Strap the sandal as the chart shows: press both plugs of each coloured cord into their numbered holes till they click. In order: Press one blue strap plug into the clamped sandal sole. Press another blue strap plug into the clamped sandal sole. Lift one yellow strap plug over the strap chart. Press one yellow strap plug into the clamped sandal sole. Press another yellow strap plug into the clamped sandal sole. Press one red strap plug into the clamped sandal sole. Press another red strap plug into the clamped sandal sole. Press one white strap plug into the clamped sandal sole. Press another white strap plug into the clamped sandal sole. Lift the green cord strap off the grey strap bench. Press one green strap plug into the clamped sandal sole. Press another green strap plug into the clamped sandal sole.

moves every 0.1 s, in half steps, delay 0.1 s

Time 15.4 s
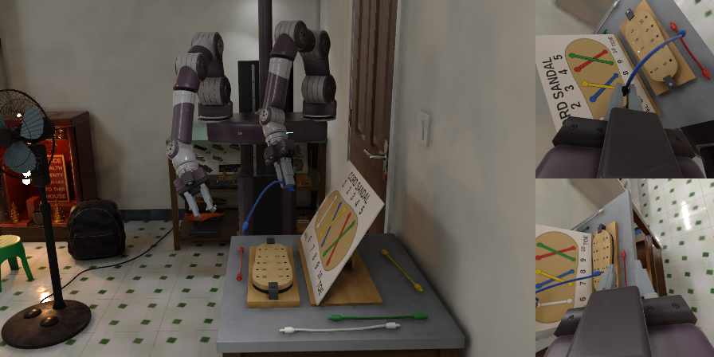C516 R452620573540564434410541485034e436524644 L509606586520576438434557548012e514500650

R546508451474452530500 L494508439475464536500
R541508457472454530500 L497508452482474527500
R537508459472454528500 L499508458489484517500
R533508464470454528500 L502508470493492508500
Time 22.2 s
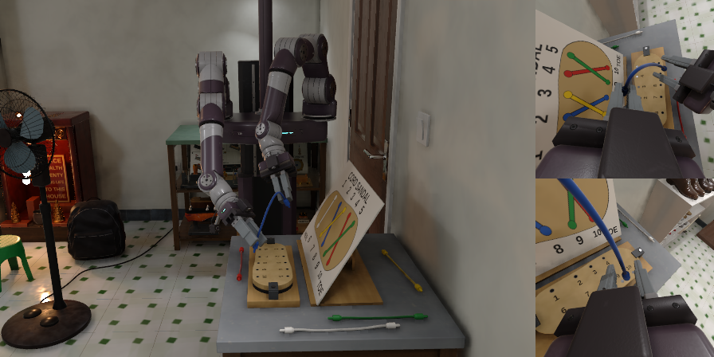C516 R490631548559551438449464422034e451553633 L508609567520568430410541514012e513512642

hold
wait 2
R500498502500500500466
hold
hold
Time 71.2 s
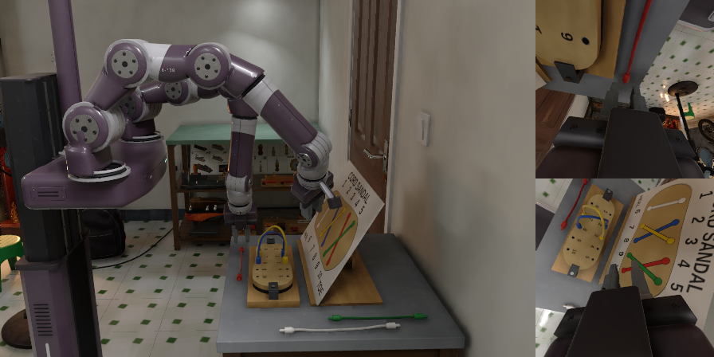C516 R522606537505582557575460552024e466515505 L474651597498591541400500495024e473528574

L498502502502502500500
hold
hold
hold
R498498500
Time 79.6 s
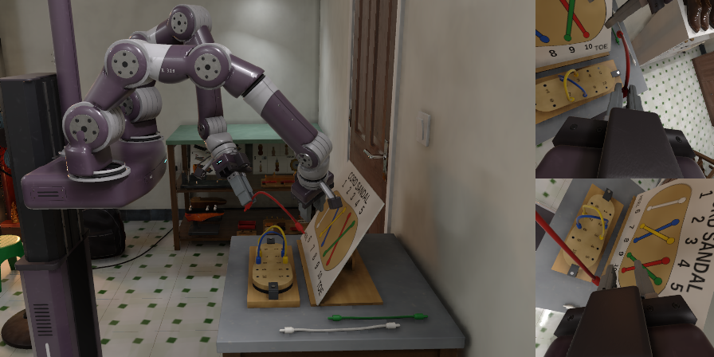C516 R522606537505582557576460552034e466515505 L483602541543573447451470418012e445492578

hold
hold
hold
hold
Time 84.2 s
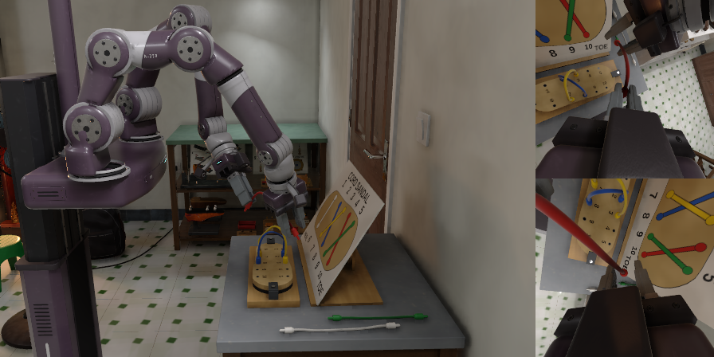C516 R510615530520593529580467550034e456507511 L483602541543573447451470418012e445492578

R496504504502500502500
hold
hold
hold
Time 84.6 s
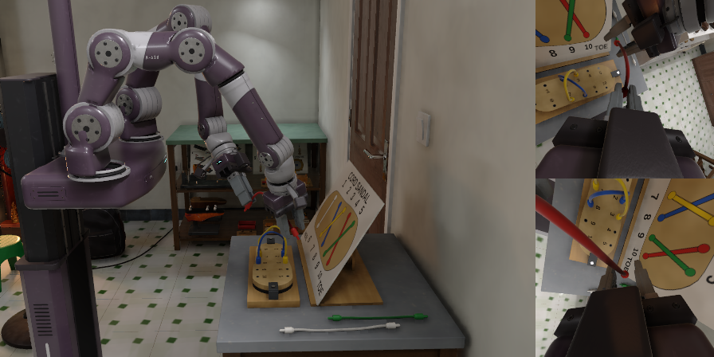C516 R510616530519593530580467550034e457507511 L483602541543573447451470418012e445492578

R498498502500500500466
hold
hold
R498498500
hold
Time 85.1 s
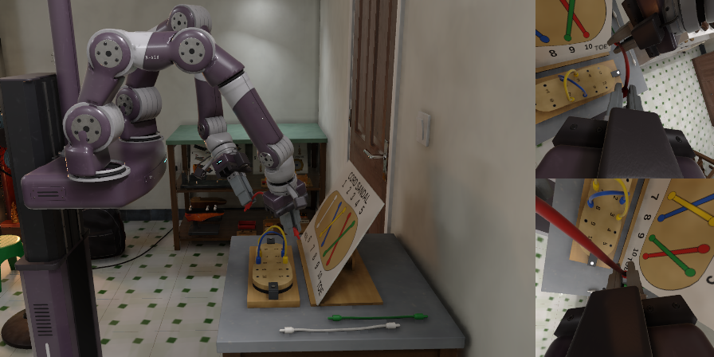C516 R510616530519593530580468550012e457507511 L483602541543573447451470418012e445492578

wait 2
R495500512 L502504498500500496500
R492504522502500504500 L504512494499500492500
R490510533507498515500 L509524489499498482500
R489516541512496523500 L511532487500498472500
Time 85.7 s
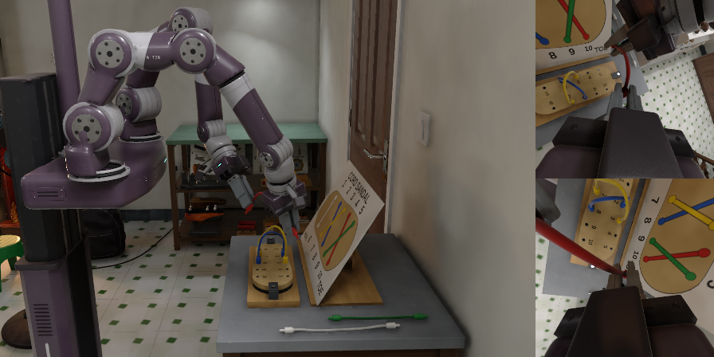C516 R509616533517594531581469550012e457508512 L484603540546571447450472418012e446493577

R487522541518494529500 L511546489501500462500
R487526537520494533500 L509556491499500458500
R490528533520496535500 L507568492499500456500
R490532531520496533500 L504574494501498458500
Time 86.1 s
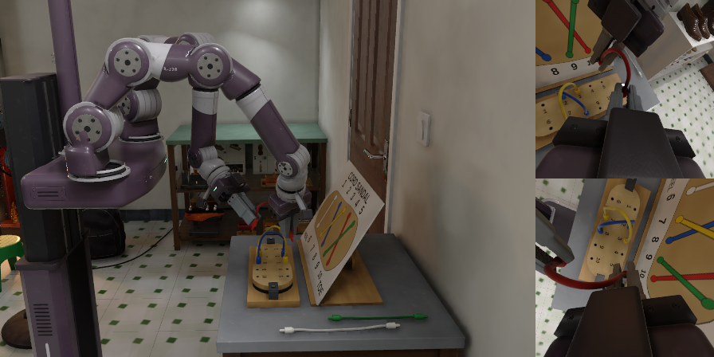C516 R507621541495591541584482550012e465515513 L487614537563557447444486418012e450509568

R490538527522496534500 L502580496501498464500
R490544523520496533500 L500582498500500474500
R493552518516496527500 L498576500499500486500
R493560516513498519500 L496566502500500494500
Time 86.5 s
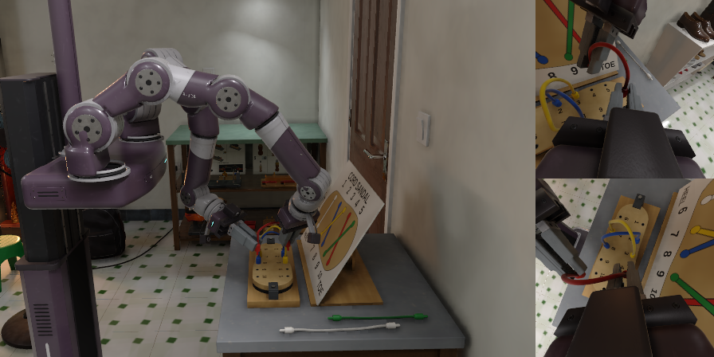C516 R505630546472581552585497552012e474531513 L488631536574542448443499418012e452536560

R495552512507500509500 L496552502
R496538506 L496538502
R498524502 L498522502
R498514502 L498512502
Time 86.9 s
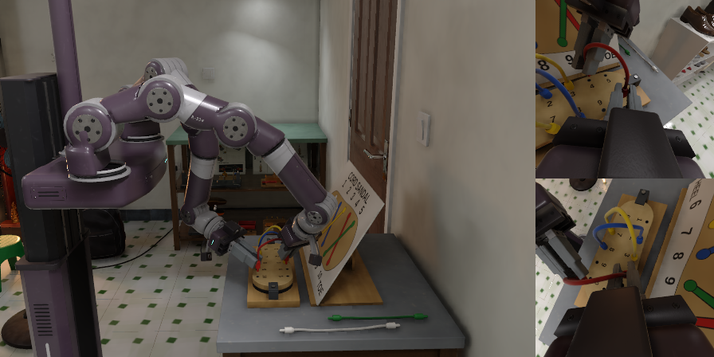C516 R505640548466576555585500552012e477546513 L488641536575541448443500418012e452549559

hold
hold
R498498500
hold
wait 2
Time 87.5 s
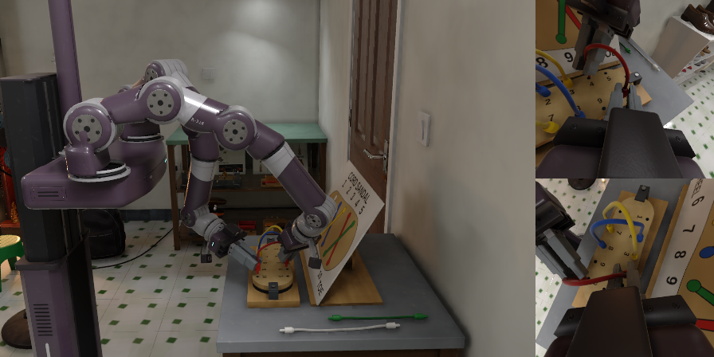C516 R505642548467576555585500552012e477548513 L488642536575541448443500418012e452550559

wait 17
R502500504498500502500 L498502502498500498500
R504502506496500502500 L498504502
R502504504 L498504502
R498504502 L498504502
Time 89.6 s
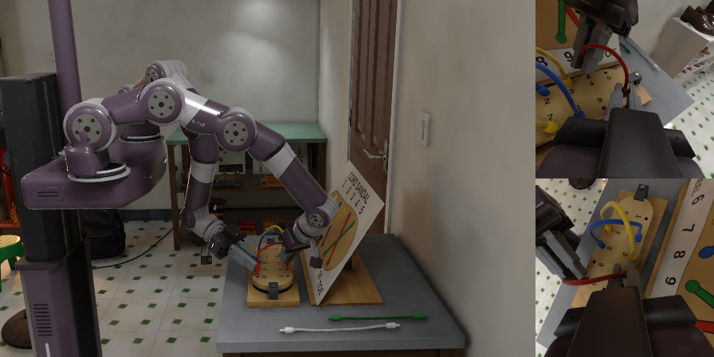C516 R506642549466577554585501552012e477549513 L488643536575540448443500418012e452551559

R498506502 L496508502
R498510502 L498512502
R498514502 L498512500
R498516500 L498514502
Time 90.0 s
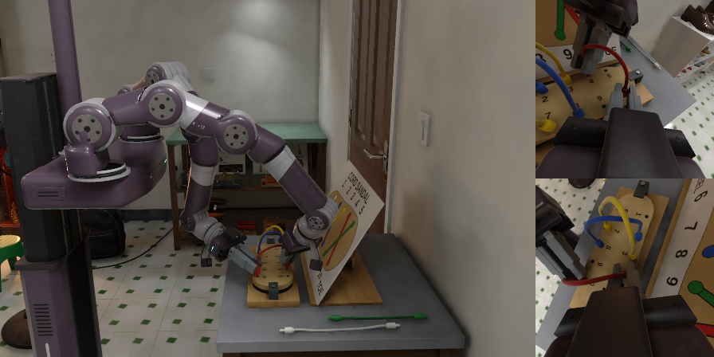C516 R506644549466577554585501552012e477551513 L488645536575540448443500418012e452553559

R498520502 L498518502
R498522502 L498520502
R498520502 L498518502
hold
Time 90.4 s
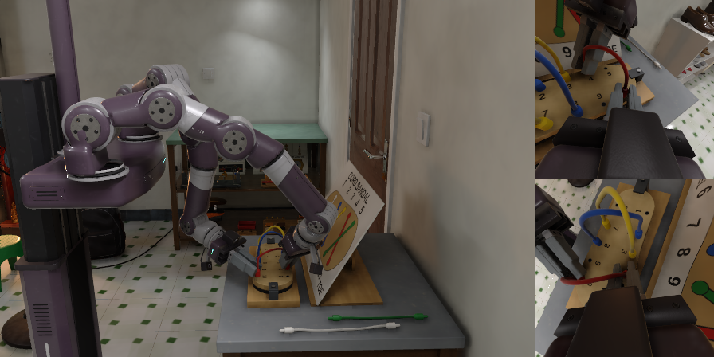C516 R506646549466577554585501552012e477555513 L488647536576538448443500418012e451557560

R498506502 L498504500
R498502502 L498500500
R498500502
hold
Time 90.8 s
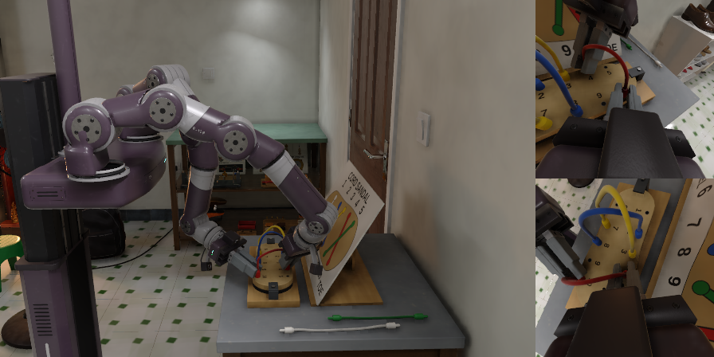C516 R506646549466577554585501552012e477554513 L488647536576540448443500418012e451556559

hold
R498500502500500498512 L498500502500500500512
hold
R498500502500500500500
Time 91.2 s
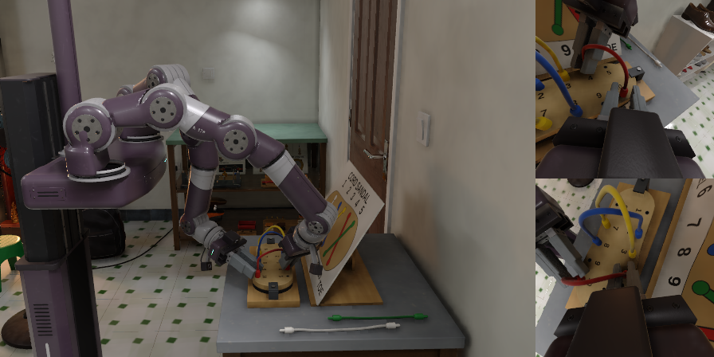C516 R506647549466577554585501552023e477554513 L488647536576540448443500418024e451556559

hold
hold
hold
Re494508500
hold
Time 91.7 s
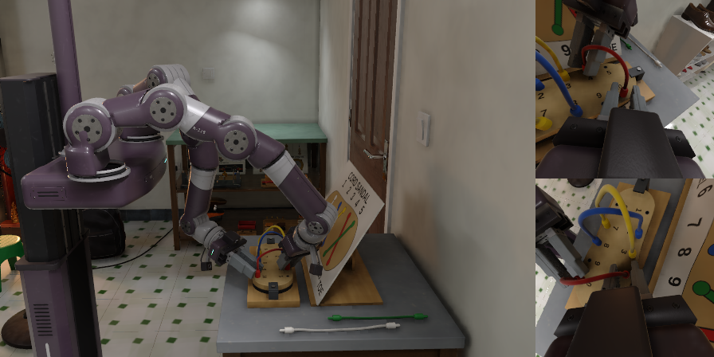C516 R506647549466577554585501552024e477554513 L488647536576540448443500418024e451556559

Re490516499
R500496496 L494498504
R505490488 L485492511
R516476475 L470482522
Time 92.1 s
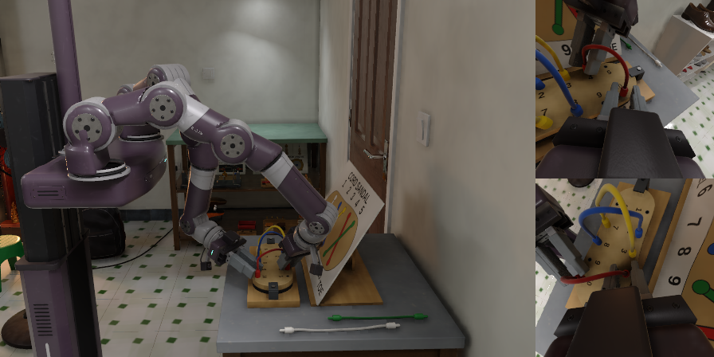C516 R506646548466577554585501552024e475556513 L487647537575540448443500418024e451556559

R525460456 L454468533
R530450450500508500500 L453448539502508500500
R523450462502528500500 L473424536508520501500
R512458477504542500500 L503412536512532501500
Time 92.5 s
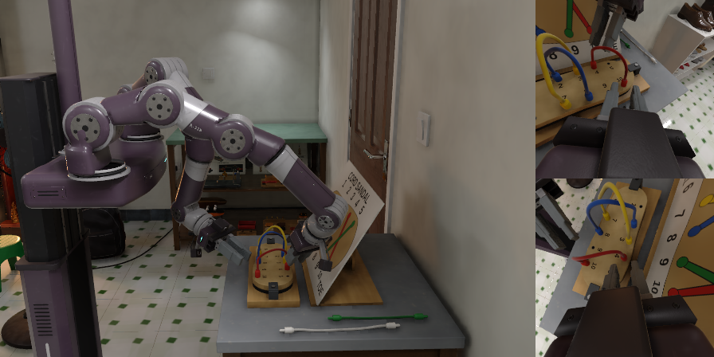C516 R512638540469577556588501548024e476552508 L479639543573542446440501420024e450551561

R507468482506550502500 L525416542514538501500
R506474478508552503500 L538422551516544501500
R504480474508552505500 L550430556518546501500
R504480470508552505500 L560438560518546501500
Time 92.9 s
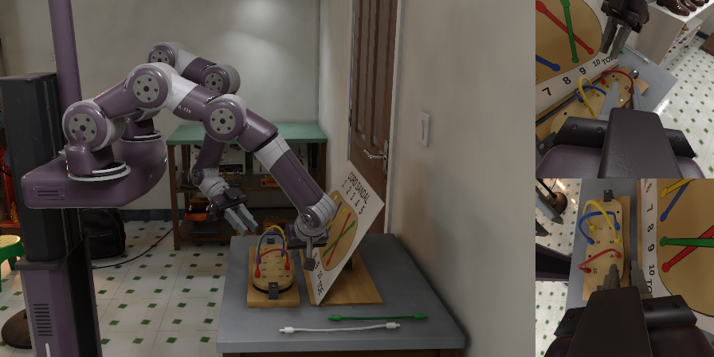C516 R514632535490574567599500514024e473541501 L485622552556549433421508439024e463529584

R504482468510552507500 L566448565518544503500
R506484466512552507500 L571456567518542503500
R507488464511554509500 L577464570520542501500
R509488463513554509500 L579470570520542501500
